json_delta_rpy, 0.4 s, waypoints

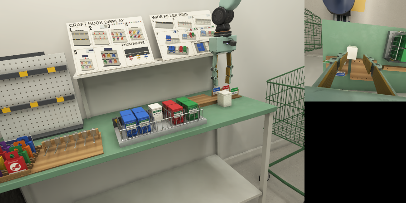R 688 305 157, 0 2 -100, 4 100 2, 68. Base. Camera -180 981 425, 91 -26 -32, -31 -94 -12

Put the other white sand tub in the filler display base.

{"arm": {"position": {"x": 1.2, "y": -18.4, "z": -22.4}, "rotation": {"roll": -0.9, "pitch": 0.1, "yaw": -0.4}}, "base": {"forward": 0.4, "left": 0.0, "turn_left": 0.0}}
